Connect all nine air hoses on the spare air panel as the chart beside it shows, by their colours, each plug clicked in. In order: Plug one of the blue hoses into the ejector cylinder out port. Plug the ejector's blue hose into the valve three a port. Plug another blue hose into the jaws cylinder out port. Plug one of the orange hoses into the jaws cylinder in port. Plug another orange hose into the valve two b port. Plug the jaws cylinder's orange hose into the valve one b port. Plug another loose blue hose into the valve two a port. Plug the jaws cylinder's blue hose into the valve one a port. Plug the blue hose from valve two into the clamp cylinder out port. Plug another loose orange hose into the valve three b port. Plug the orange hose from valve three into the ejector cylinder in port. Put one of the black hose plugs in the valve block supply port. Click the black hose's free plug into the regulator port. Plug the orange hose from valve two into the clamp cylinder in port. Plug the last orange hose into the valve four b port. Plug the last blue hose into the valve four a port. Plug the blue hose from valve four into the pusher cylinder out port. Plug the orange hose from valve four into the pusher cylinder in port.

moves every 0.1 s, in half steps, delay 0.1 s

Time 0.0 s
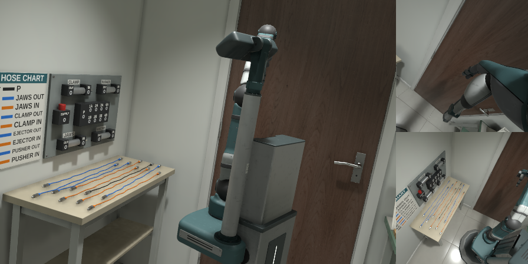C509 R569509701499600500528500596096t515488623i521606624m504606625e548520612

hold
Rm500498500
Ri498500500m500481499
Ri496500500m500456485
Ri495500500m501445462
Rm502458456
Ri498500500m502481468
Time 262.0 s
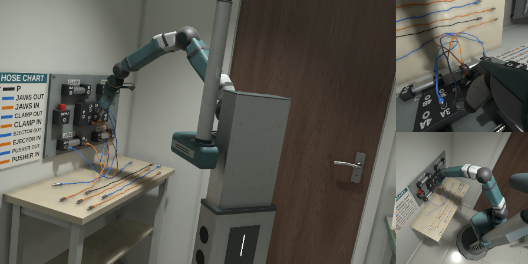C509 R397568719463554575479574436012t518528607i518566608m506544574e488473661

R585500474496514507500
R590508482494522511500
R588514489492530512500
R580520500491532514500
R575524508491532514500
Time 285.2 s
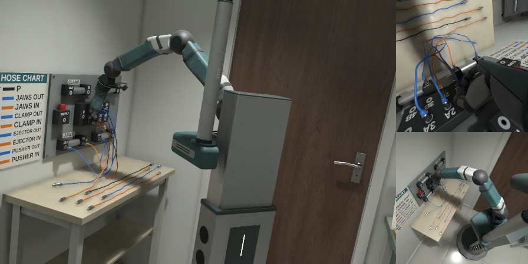C509 R388571712470561573476569432001t519535606i519556607m507545563e480480661

R480496510
R482498509
R487496506
R492496506
hold
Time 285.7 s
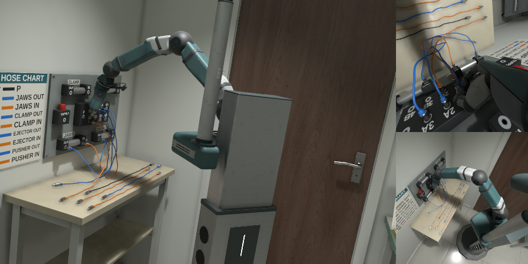C509 R387571713469561573476569432001t520535606i519556607m507545563e479480661

hold
hold
R499496502
R506496500t500513492i502488493
R506498500t500512493i502489494
Rt500511494
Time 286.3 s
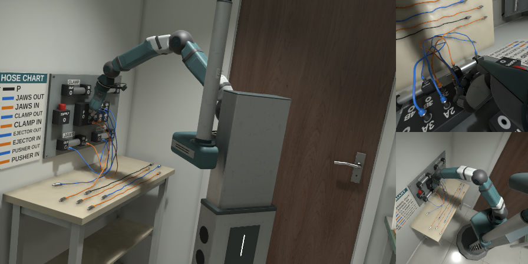C509 R387571713469561573476569432001t519535606i520556607m507545563e480479661

Rt500510494i500490494
Rt501510495
Rt501507496i500493495
Rt502503499i502497498
Rt501499500i502500500
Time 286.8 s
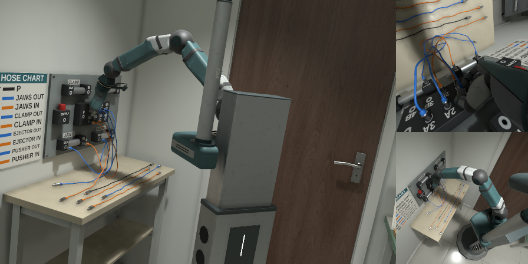C509 R388571713469561573476569432001t517535606i519556608m507545563e480479661

Rt501496501i502502500
Rt500494501i501505500
Rt500492501i500510500m500499505
Rt500497500i498508500m500499506
Ri497504500m500500506
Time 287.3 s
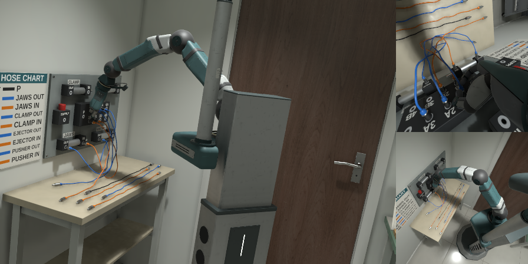C509 R388571713469561573476569432011t518528607i521563608m507544565e480479661

Ri498501500m499500506
Ri499500500m499499505
R501498498t499500500i499500500m500499504
R506492489500498500500
R510484478m500500501
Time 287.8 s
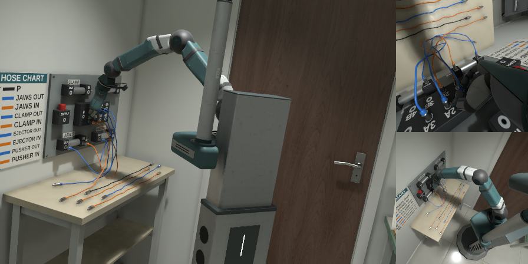C509 R388571712469561573476569432011t518528607i518566608m506543573e481478661

R517486463500496500500
R520496452500496500500
R520508448494508504500
R517520451488522511500
R512526458485530512500
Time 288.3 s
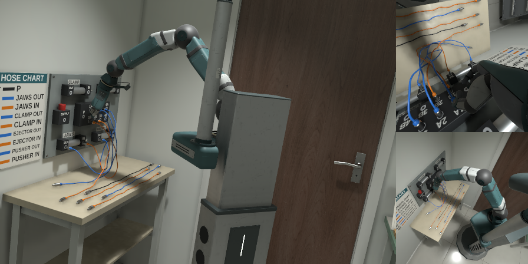C509 R392569702468562572475568431011t517528607i517566608m506543574e485473656

R508524463485532512500
R507522466485532514500
R506522468483530513500
R506524468484530511500
R506524470483530513500
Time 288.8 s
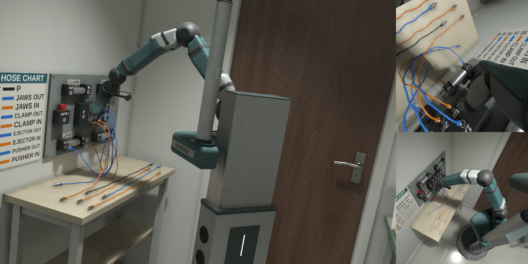C509 R396577692482570569444551434011t517528607i517566608m506543574e486472653

R506524470483530513500
R506524470481530513500
R506524470481530513500
R505524472481530513500
R504526474481530513500
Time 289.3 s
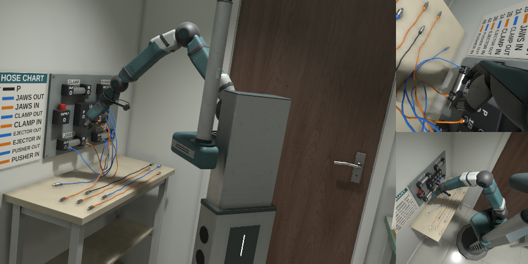C509 R398584684492580560422532447011t517528607i517566608m506543574e485472651

R503526473481528513500
R503526473481528513500
R502526475478528514500
R504528476478528514500
R501528477479528512500
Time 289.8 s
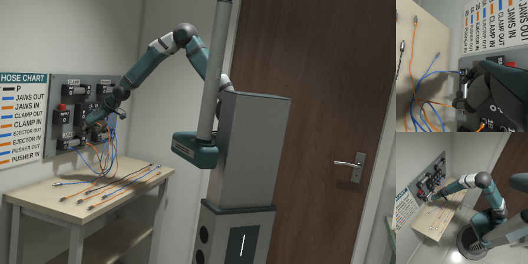C509 R399592677497589545407513467011t517528607i517566608m506543574e482474650

R501528477477528511500
R501528477478528514500
R501528479478528514500
R501530479477526513500
R496530480477526513500
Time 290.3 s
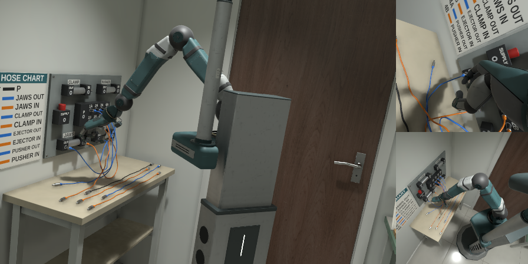C509 R399600670495596526400497492011t517528607i517566608m506543574e479477650

R496530482477526513500
R497530484477526513500
R497532484477526513500
R494532485475526513500
R492532487475524511500
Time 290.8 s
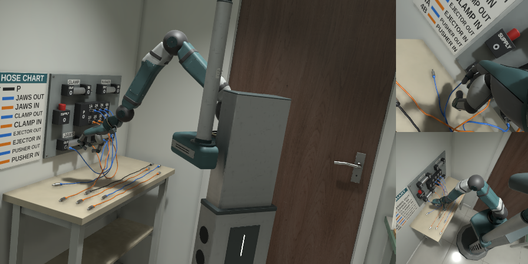C509 R398609665487599506403486519011t517528607i517566608m506543574e473483651

R491532489475524513500
R489532490475524513500
R488534492475524513500
R488534492475524513500
R485532495474524514500
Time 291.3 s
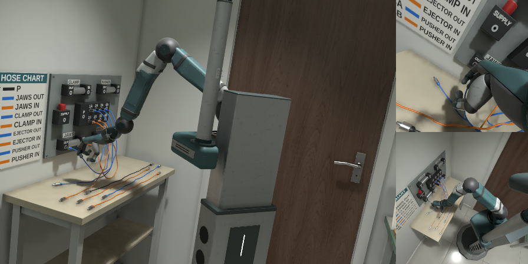C509 R394618661475596486412484545011t517528607i517566608m506543574e466492651

R484530499474524514500
R481530500475524513500
R480530502475522513500
R478530503475522513500
R475528506475520511500
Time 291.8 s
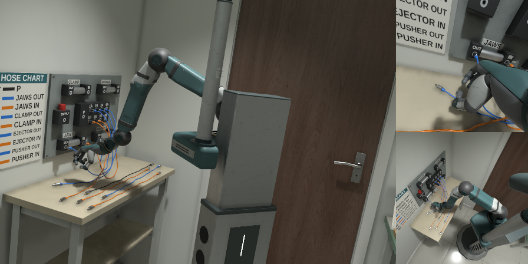C509 R388626660459586471427488567011t517528607i517566608m506543574e461503652

R472528509482516509500
R471528511489510507500
R480516508
hold
R500500500
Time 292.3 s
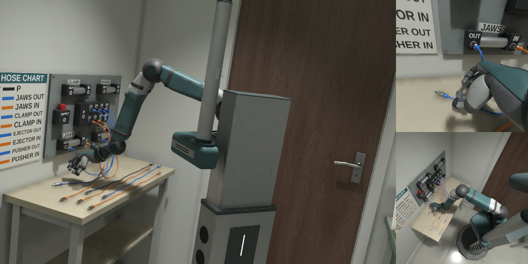C509 R381632661451580465435493575011t517528607i517566608m506543574e458511653

hold
R500500500
hold
hold
hold
hold
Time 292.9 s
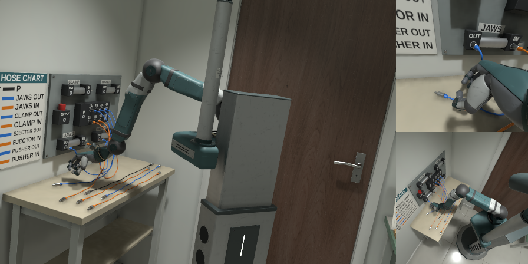C509 R382632662451580465435492575011t517528607i517566608m506543574e458511653

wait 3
R491512489498498499500
R480524477498496499500
R467534466500494500500
R462540462500492500500
R470542469500494500500
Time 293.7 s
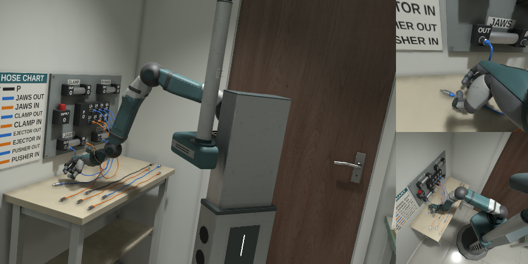C509 R376638656452580463432493573011t517528607i517566608m506543574e455519650

R481538481500496500500
R489528490
R496518494
R499508497
hold
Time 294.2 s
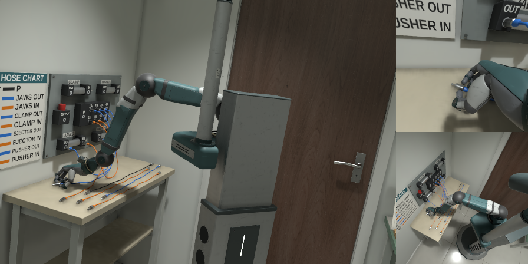C509 R372645652454580462430493571010t518529606i517566608m506543574e453526648

hold
hold
Rt500498501
hold
hold
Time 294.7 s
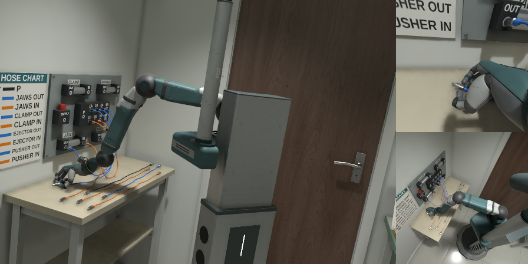C509 R372645652454580462430493571010t518529606i517566608m506543574e453526648

Rt499498501
hold
hold
Rt499503501i500495500
Ri501495500
Rt500504501i501495500
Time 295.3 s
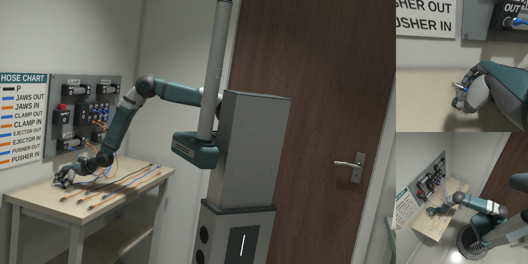C509 R372645652454580462430493571009t518530606i518564608m506543574e453526648

Ri501495500
Rt499502500i500495500
Ri500495500
Rt499502498i500495497
Rt500509496i502490494m500500497
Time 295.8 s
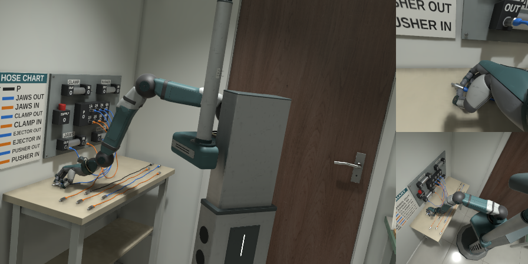C509 R372645652454580462430493571003t519533606i518558609m506543574e453526648

Rt501515493i503486491
Rm500500497
Rm500500497
Ri503486492m500500497
Rm500500497
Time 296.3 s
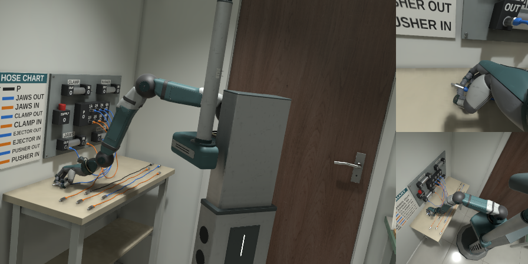C509 R372645652454580462430493571001t519534606i519557608m506543570e453526648

Rm500500497
hold
Rt501514493m499496501
Rm499497502
Rm500497502
Rm500497503
hold
Rm500498503
hold
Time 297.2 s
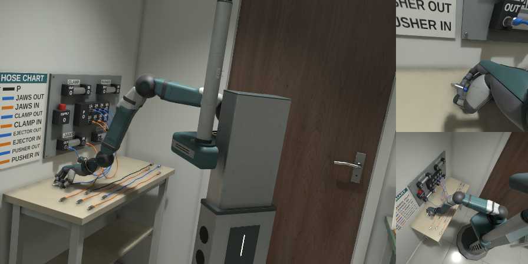C509 R372645652454580462430493571000t519534606i518557608m506537571e453526648

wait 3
R511498497500500500500
R523490493
R538480487498500499500
R550470483494502498500
R563458481487508496500
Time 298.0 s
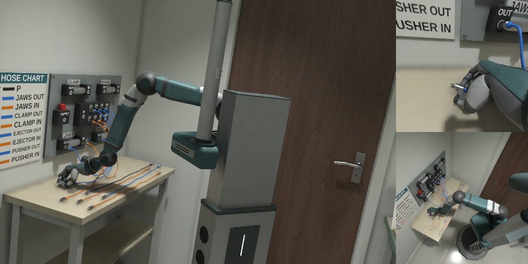C509 R379642650454580461430494571000t518534606i518557608m506537572e454520648

R574446481480514491500
R573434482476518490500
R568426485474520489500
R558420492472522489500
R545414498475524487500
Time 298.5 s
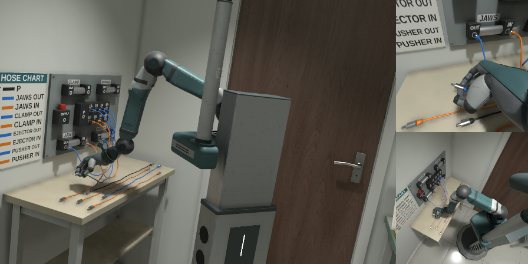C509 R397625646453574452442515580000t518534606i518556608m506537572e463496646

R532412506475524487500
R521408511477526488500
R511408516477526488500
R501408522479528489500
R492410525479528489500
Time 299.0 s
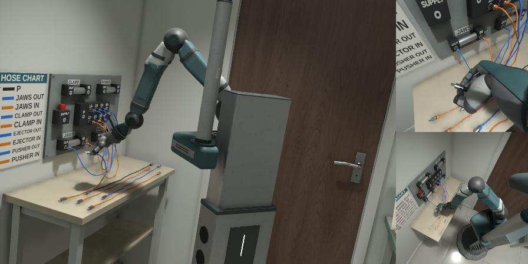C509 R404601648448568448465539586000t518534606i518556608m506537572e481474645

R484412528480528489500
R479416531480530489500
R475418532480530489500
R470420534482530490500
R467422535482528490500
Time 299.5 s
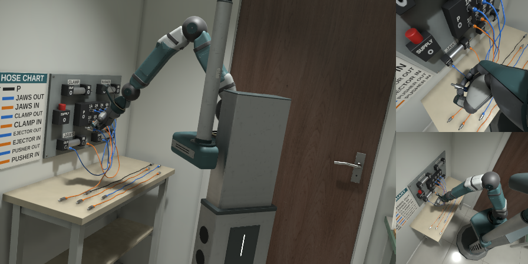C509 R398577656440564451494557582000t518534606i518556608m506537572e494464645

R465422535484530490500
R463424536484530490500
R461428535486528491500
R463434534488524492500
R471444528493516496500
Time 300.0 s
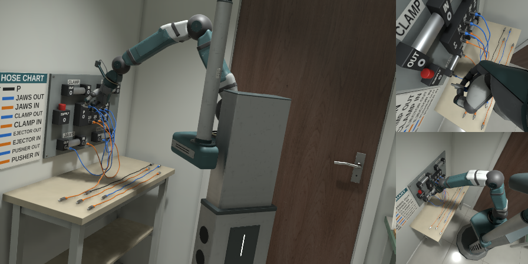C509 R388557666434563459521568571000t518534606i518556608m506537572e495464646

R483460520498508499500
R492478510500502500500
R497492503
hold
hold
